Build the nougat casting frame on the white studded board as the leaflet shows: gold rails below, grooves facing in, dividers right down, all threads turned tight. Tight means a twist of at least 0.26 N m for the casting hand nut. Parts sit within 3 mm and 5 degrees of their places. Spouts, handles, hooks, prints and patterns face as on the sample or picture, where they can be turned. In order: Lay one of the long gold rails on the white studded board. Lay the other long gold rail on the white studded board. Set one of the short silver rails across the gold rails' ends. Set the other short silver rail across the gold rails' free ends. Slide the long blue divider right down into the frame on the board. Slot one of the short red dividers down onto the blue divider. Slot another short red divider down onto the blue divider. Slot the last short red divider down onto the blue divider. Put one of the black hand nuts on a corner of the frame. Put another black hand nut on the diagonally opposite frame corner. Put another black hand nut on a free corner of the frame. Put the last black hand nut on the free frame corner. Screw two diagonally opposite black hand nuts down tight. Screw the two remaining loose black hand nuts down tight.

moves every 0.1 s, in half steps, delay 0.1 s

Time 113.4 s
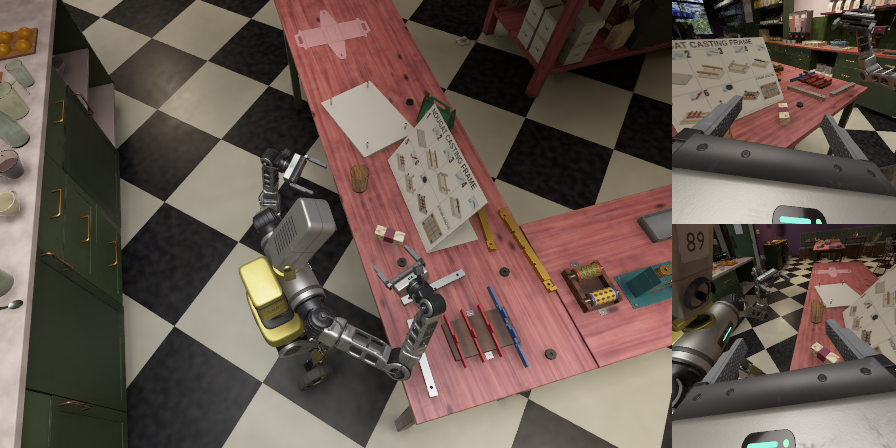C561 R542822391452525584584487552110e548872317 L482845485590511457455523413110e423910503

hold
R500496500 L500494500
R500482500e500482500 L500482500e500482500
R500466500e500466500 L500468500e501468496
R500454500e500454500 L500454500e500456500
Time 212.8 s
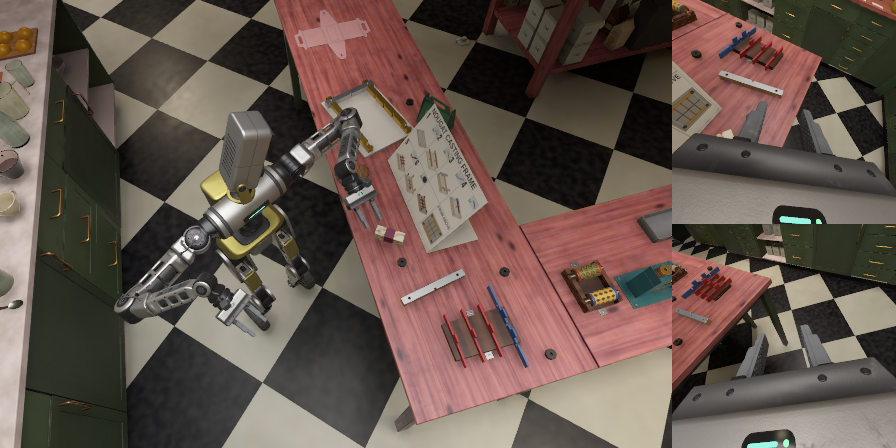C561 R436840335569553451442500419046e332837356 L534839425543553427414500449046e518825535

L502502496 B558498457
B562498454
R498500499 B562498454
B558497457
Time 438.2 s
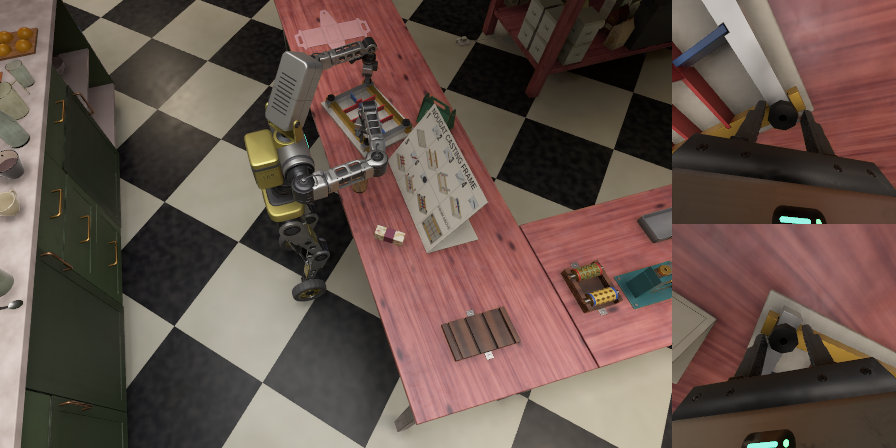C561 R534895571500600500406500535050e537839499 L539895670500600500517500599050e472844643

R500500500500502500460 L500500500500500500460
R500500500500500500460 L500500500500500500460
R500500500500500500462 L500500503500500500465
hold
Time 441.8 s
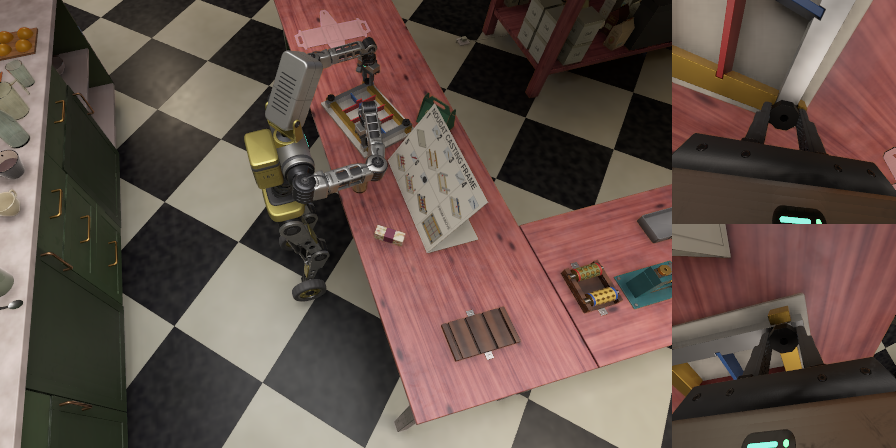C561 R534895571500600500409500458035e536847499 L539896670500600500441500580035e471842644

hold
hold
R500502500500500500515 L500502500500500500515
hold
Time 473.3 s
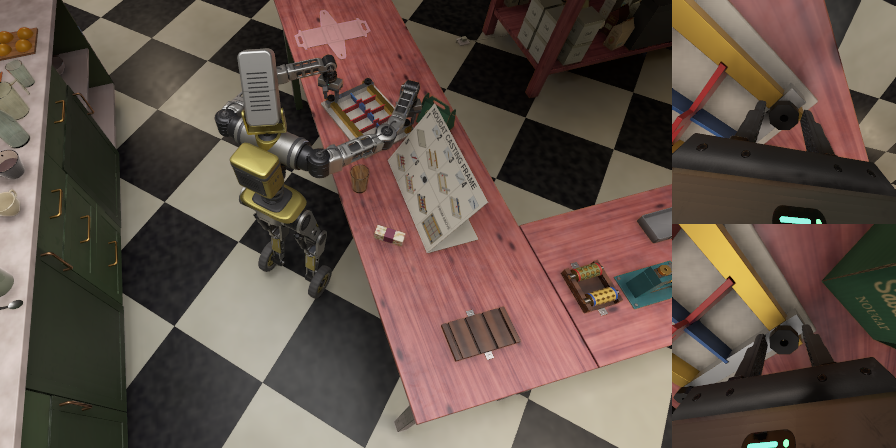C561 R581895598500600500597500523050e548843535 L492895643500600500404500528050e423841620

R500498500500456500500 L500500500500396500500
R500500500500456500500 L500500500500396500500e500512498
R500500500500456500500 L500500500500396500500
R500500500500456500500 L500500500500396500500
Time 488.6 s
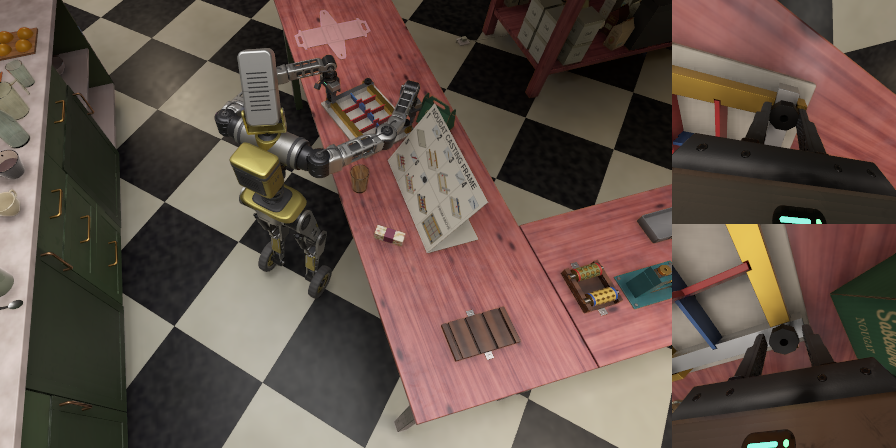C561 R581895598500600500582500558050e548842534 L492896643500600500446500584035e423841620

R502500500500396500500
R500500502500398500500
R500500502500398500500
R500500500500398500500
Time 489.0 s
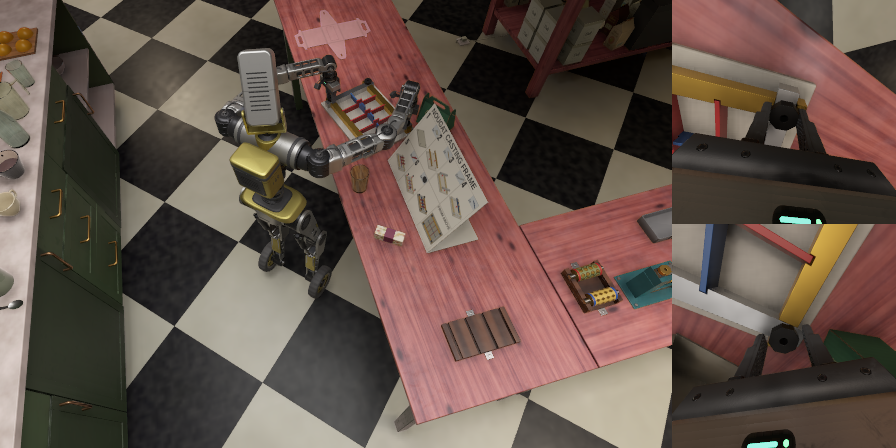C561 R581895598500600500519500598050e548842534 L492896643500600500446500584035e423841620

R500500500500398500500
R500500500500406500500
R500500500498422500500
R500500500498448500500
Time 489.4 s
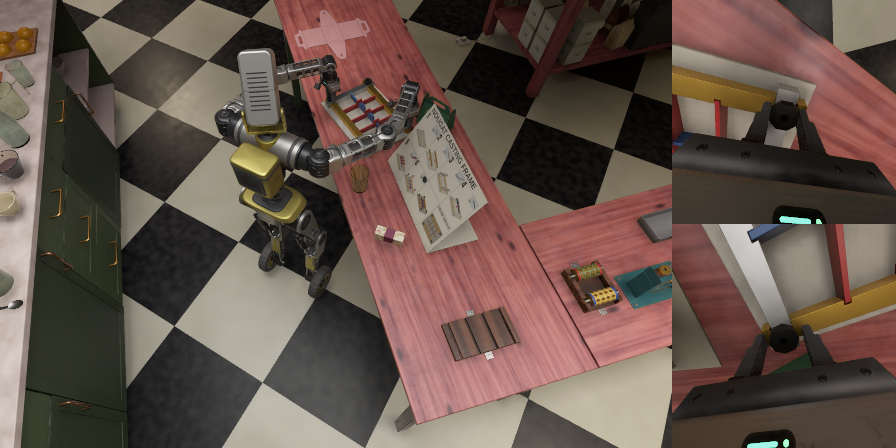C561 R581895598500600500450500587050e548841534 L492896643500600500446500584035e423841620

R500500502500476500500
hold
hold
R500502500500502500460
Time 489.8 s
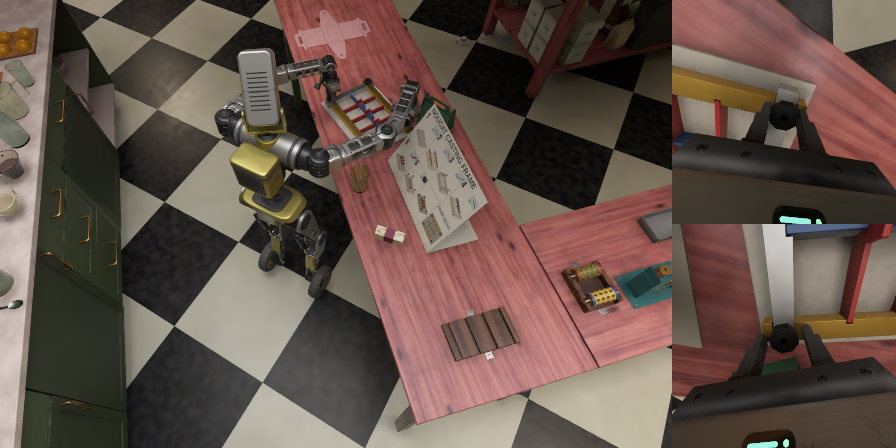C561 R581895598500600500436500577050e548841534 L492896643500600500446500584035e423841620

R500502500500500500460
R500500500500500500460
R500500500500500500490
R500500500500514500490
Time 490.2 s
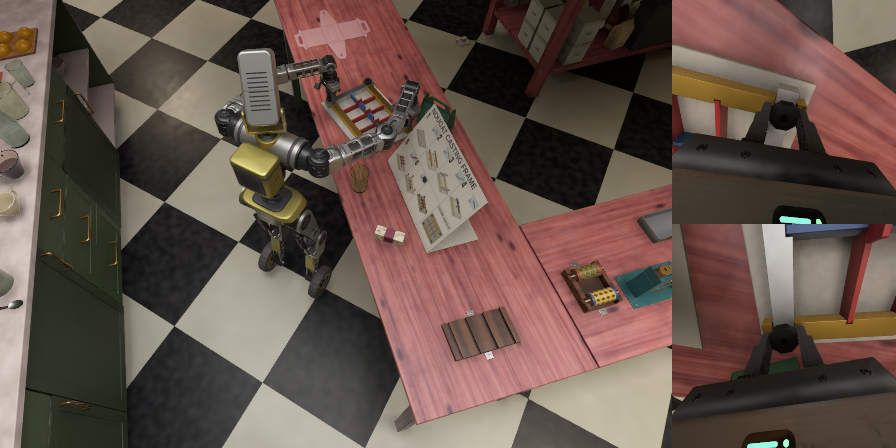C561 R581895598500600500436500577035e548841534 L492896643500600500447500585035e423841620

R500500500500538500490
R500502500500564500500
R500502500500586500500
R500502500500598500500
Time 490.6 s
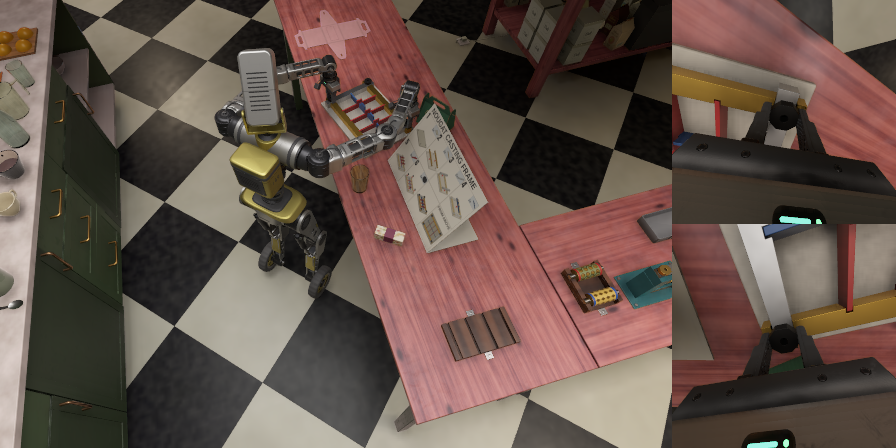C561 R581895598500600500466500594035e548842534 L492896643500600500447500585035e423841620

R500502500500602500500
R500502500500602500500
R500502500500604500500
R500502502500604500500
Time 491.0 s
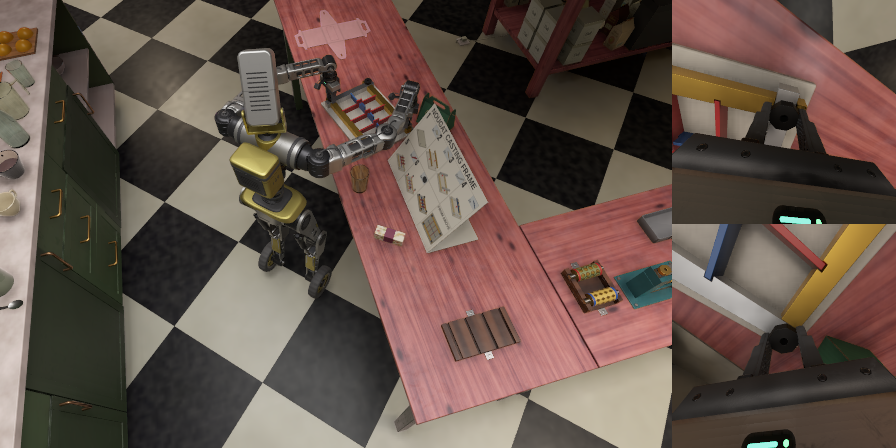C561 R581895598500600500540500592035e548842534 L492896643500600500447500585035e423841620

R500502502500602500500
R500502502500602500500
R500502500500602500500
R500502500500594500500
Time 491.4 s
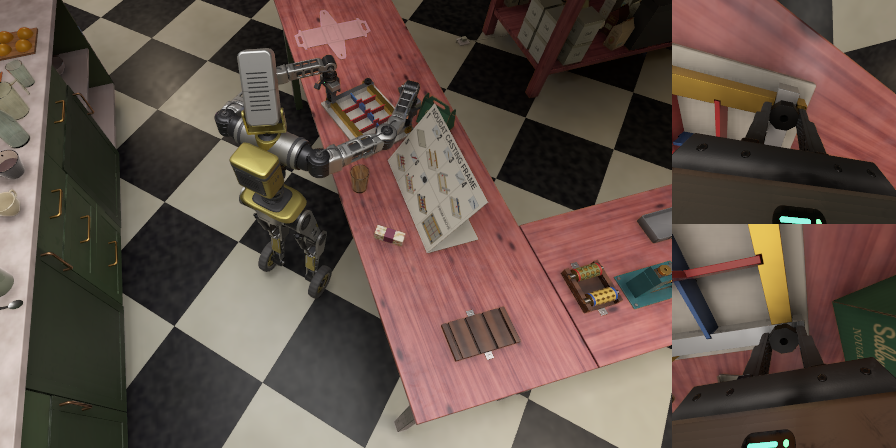C561 R581895598500600500592500539035e548842534 L492896643500600500447500585035e423841620

R500502502500578500500
R500502502500552500500
R500502502500524500500
hold
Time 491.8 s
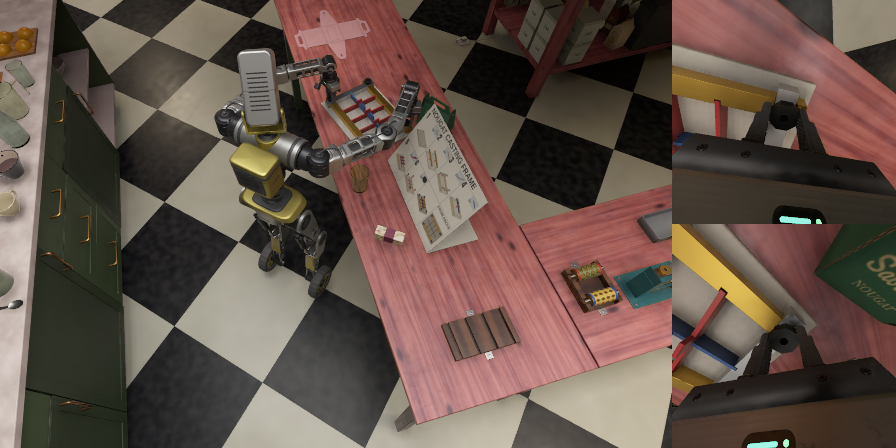C561 R581895598500600500600500491035e548842534 L492896643500600500447500585035e423841620

hold
R500502502500500500515
hold
hold
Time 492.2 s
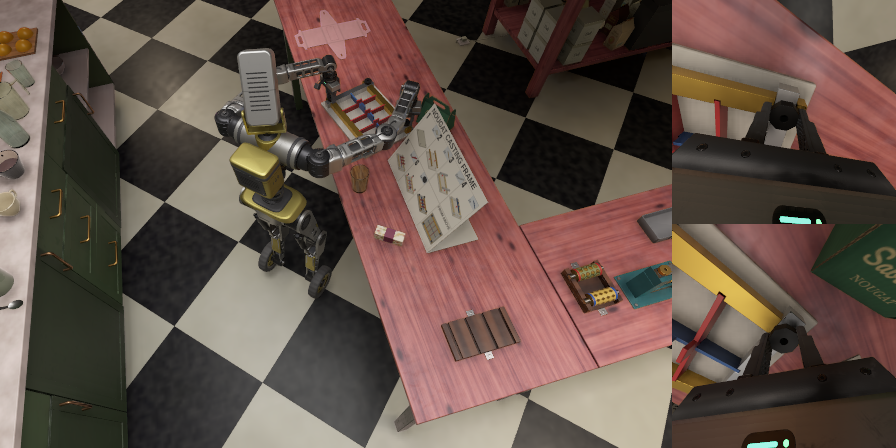C561 R581895598500600500599500490050e548843535 L492896643500600500447500585035e423841620

hold
R502500500500494500500
R502500500500474500500
R500500500500450500500
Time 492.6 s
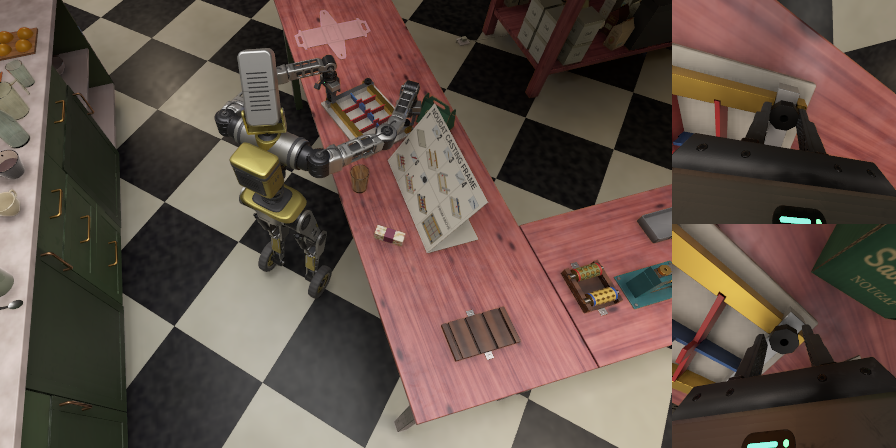C561 R581895598500600500600500494050e548843535 L492896643500600500447500585035e423841620

R500500500500424500500
R500500500500406500500
R500500502500400500500
R500500502500398500500
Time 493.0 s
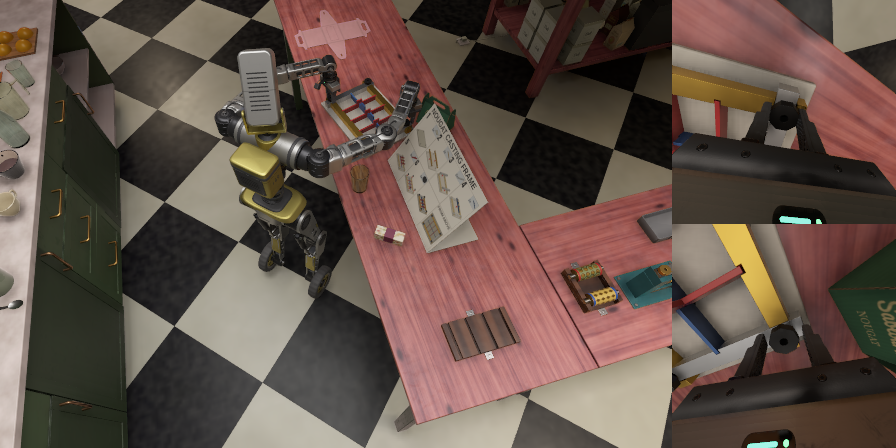C561 R581895598500600500586500550050e548842534 L492896643500600500447500585035e423841620

R500500502500398500500
R500500500500398500500
R500500500500398500500
R500500500500396500500
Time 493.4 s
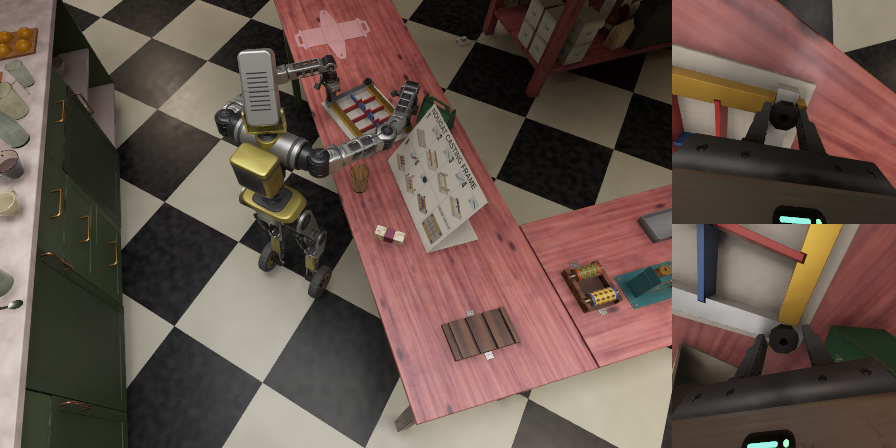C561 R581895598500600500528500596050e548842534 L492896643500600500447500585035e423841620

R500500500498396500500
R500500500498400500500
R500500502500414500500
R500500502500434500500
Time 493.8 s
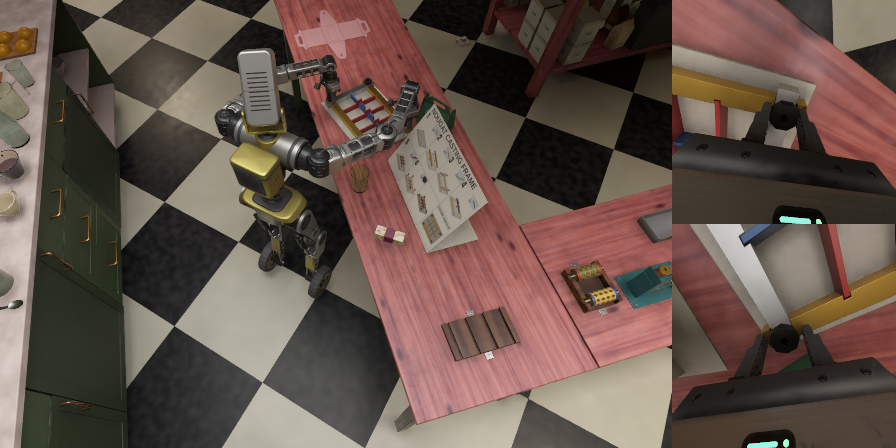C561 R581895598500600500456500590050e548841534 L492896643500600500447500585035e423841620

R500500500500464500500
R500500502500488500500
hold
R500502502500500500460
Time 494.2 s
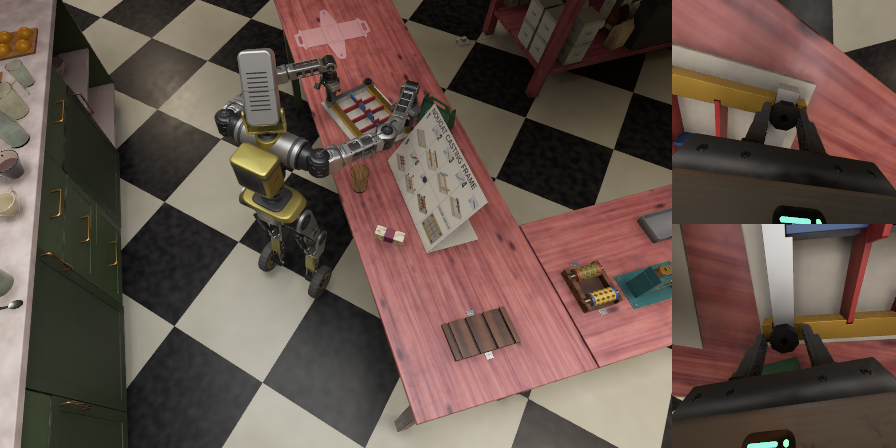C561 R581895598500600500436500577050e548841534 L492896643500600500447500585035e423841620

R500502500500500500460
R500500500500500500460
R500500500500500502490
R500500500500504502490
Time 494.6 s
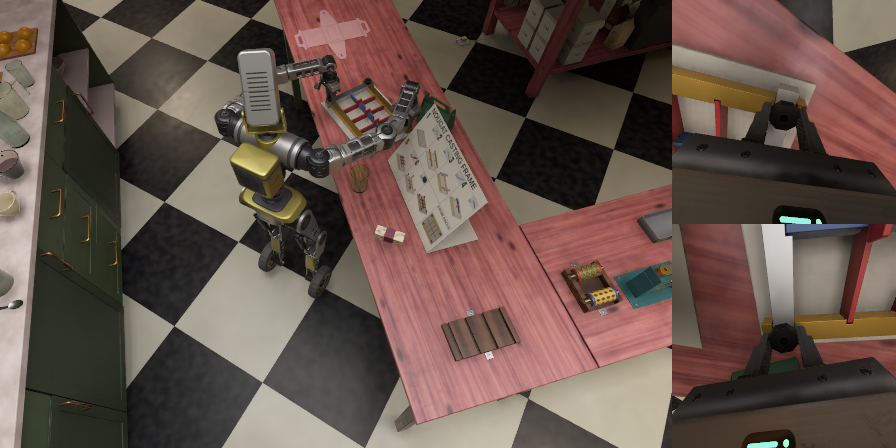C561 R581895598500600500436500577035e548841534 L492896643500600500447500585035e423841620

R500502500500526500490
R500502500500552500500
R500502500500576502500
R500502500500592502500
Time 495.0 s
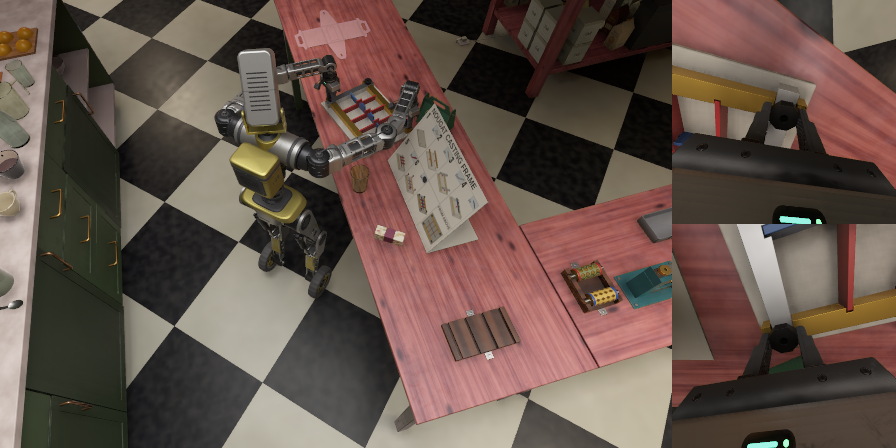C561 R581895598500600500466500594035e548841534 L492896643500600500447500585035e423841620

R500502500500600500500
R500504500500604500500
R500504500500604502500
R500504502500602500500
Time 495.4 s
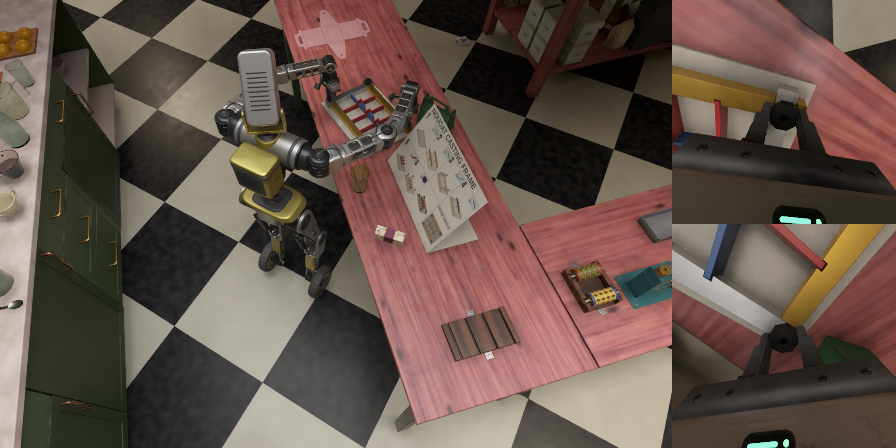C561 R581895598500600500540500592035e548842534 L492896643500600500447500585035e423841620

R500504502500602500500
R500504502500604500500
R500504502500604500500
R500504502500600500500
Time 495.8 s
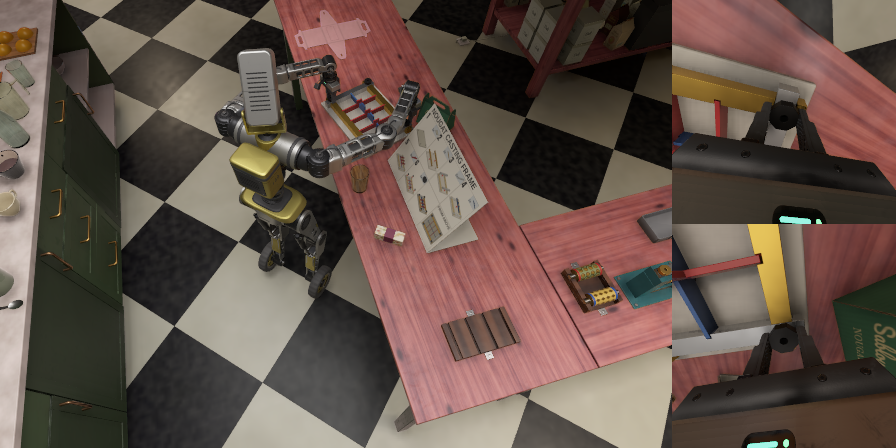C561 R581895598500600500592500539035e548842535 L492896643500600500447500585035e423841620

R500504502500586500500
R500504502500566500500
R500502502500536500500
R500502502500512500500
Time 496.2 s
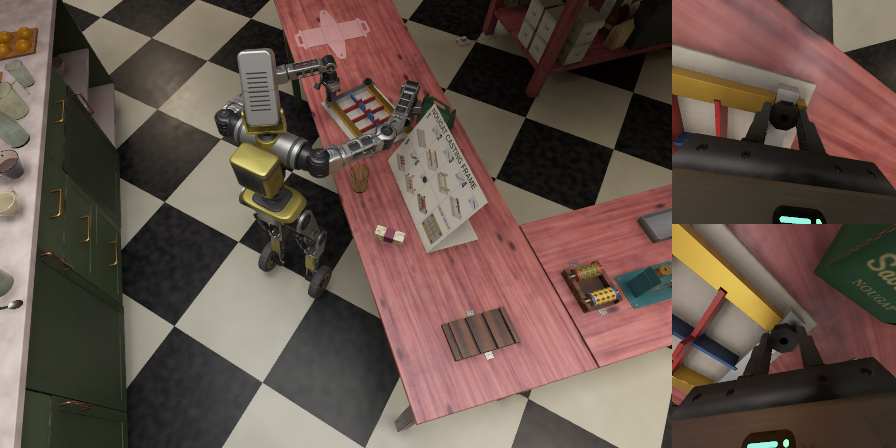C561 R581895598500600500600500491035e548842535 L492896643500600500447500585035e423841620

hold
hold
R500502502500500500515
hold
hold
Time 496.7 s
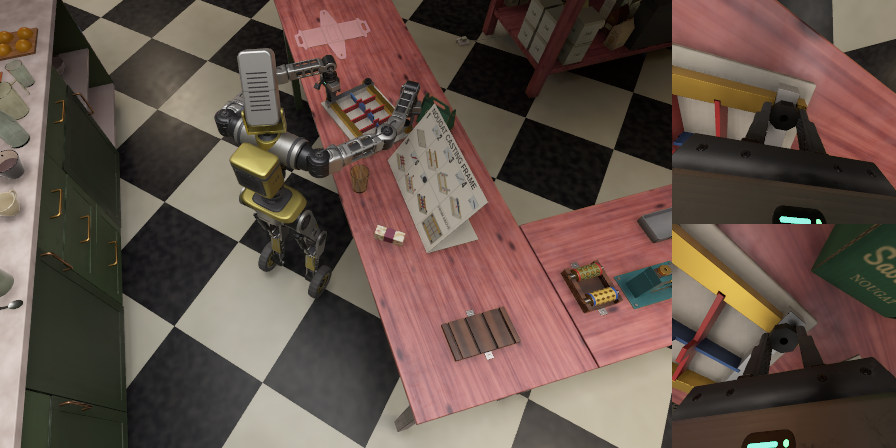C561 R581895598500600500599500490050e548842535 L492896643500600500447500585035e423841620

hold
R502500502500486500500
R502500502500462500500
R500500500500436500500
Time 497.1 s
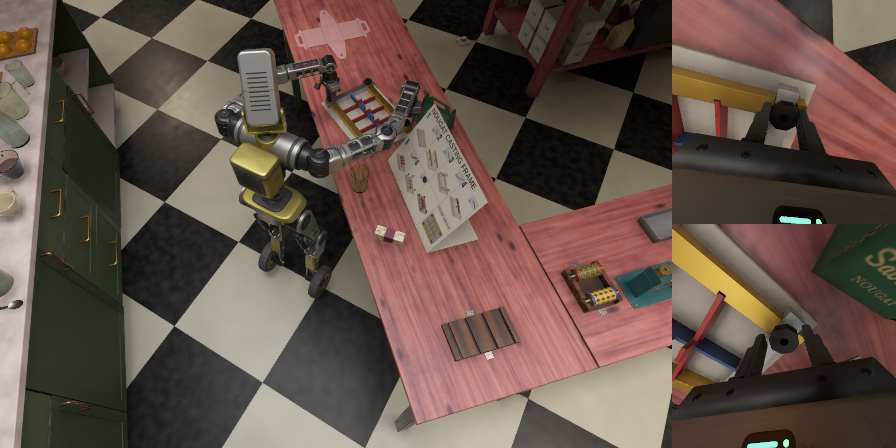C561 R581896598500600500600500498050e548842535 L492896643500600500447500585035e423841620

R500500500500414500500
R500500500500402500500
R500500502500398500500
R500500502500398500500
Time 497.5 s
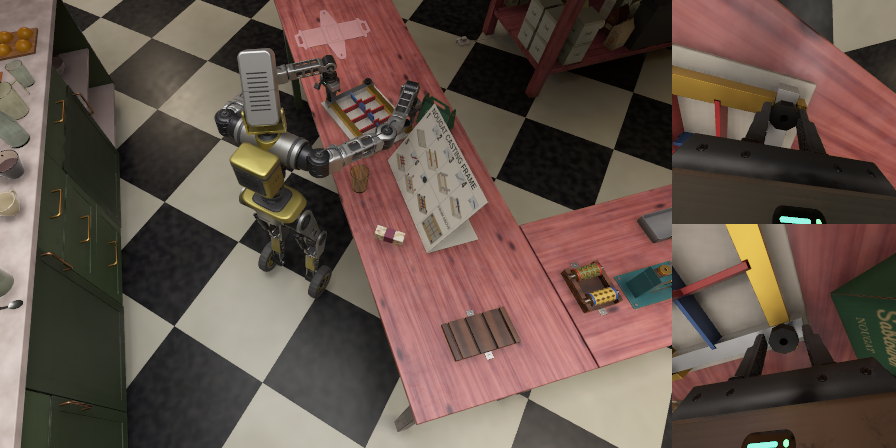C561 R581895598500600500581500558050e548842534 L492896643500600500447500585035e423841620

R500500500500398502500
R500500500500398502500
R500500500500398500500
R500500500500396500500
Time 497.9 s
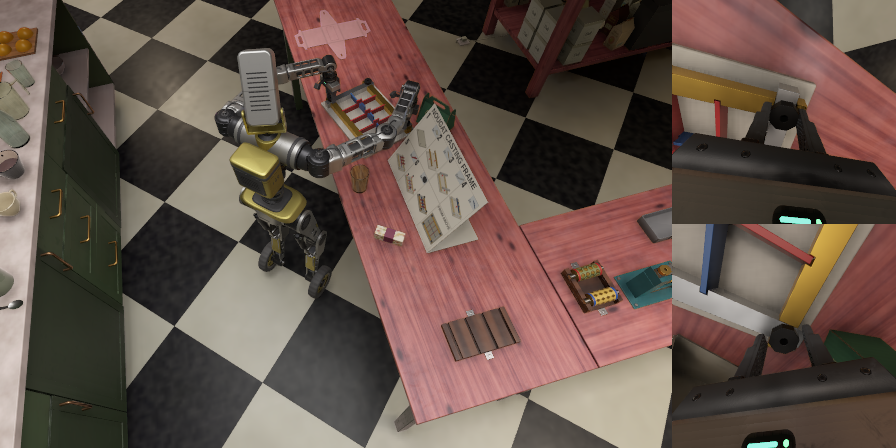C561 R581895598500600500519500598050e548842534 L492896643500600500447500585035e423841620

R500500500500396500500
R500500502500406500500
R500500502500424500500
R500500502500448500500
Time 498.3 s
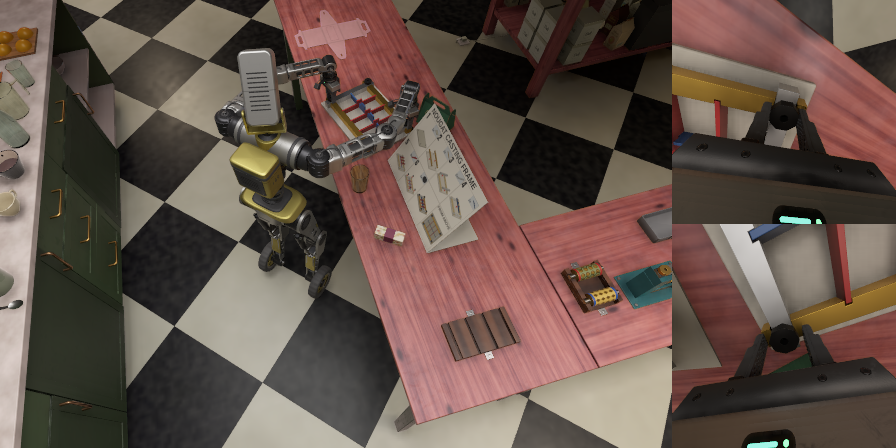C561 R581895598500600500450500587050e548841534 L492896643500600500447500585035e423841620

R500502500500476500500
hold
hold
R500500502500500500460
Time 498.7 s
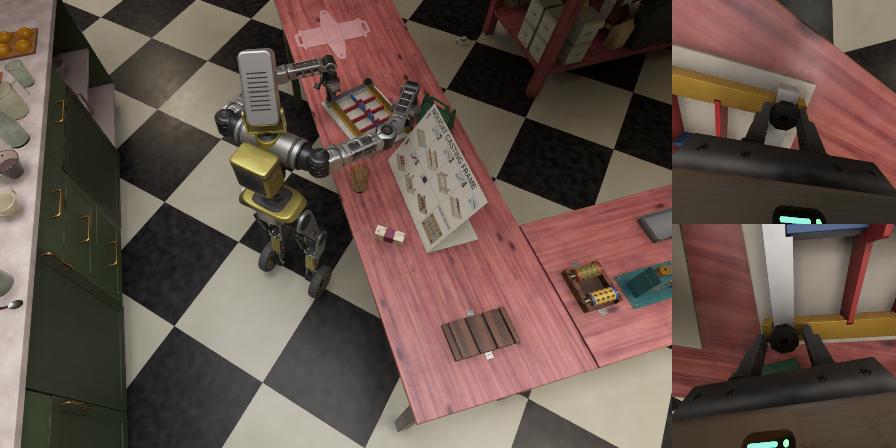C561 R581895598500600500436500577050e548841534 L492896643500600500447500585035e423841620

R500500502500500500460
R500500502500500500460
hold
R500500500500514500500
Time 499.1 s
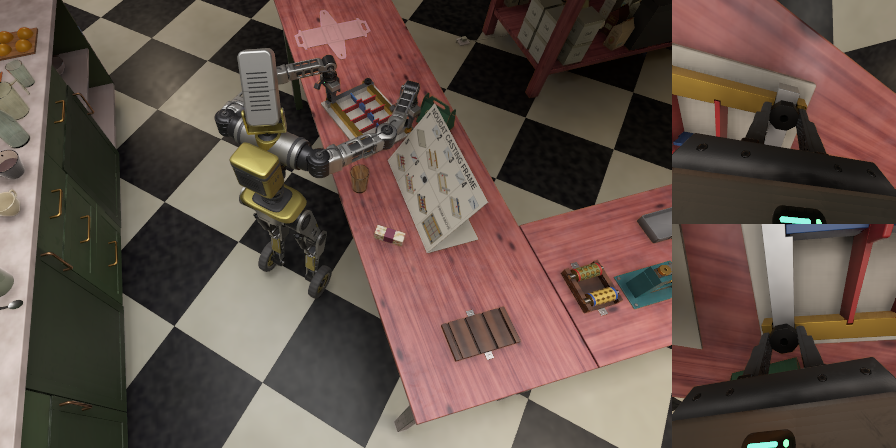C561 R581895598500600500436500577035e548841534 L492896643500600500447500585035e423841620

R500500500500538500500
R500500500500566500500
R500502500500586500500
R500502500500598500500
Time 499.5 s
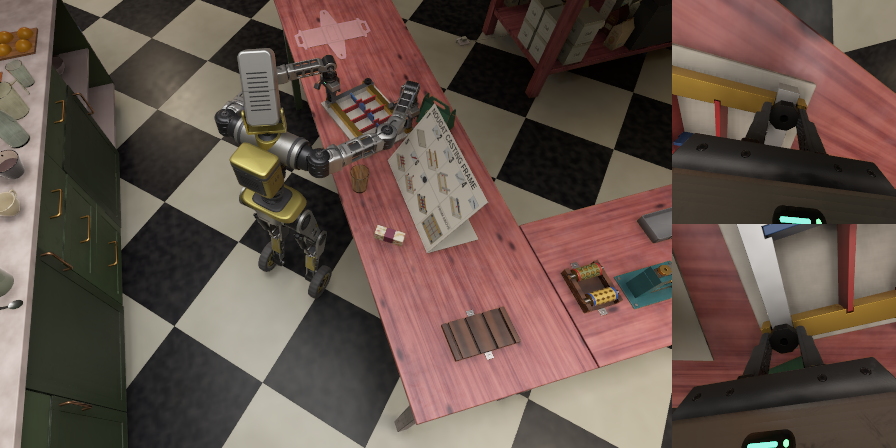C561 R581895598500600500467500594035e548841534 L492896643500600500447500585035e423841620

R500502500500602500500
R500502500500604500500
R500502500500604500500
R500502502500602500500
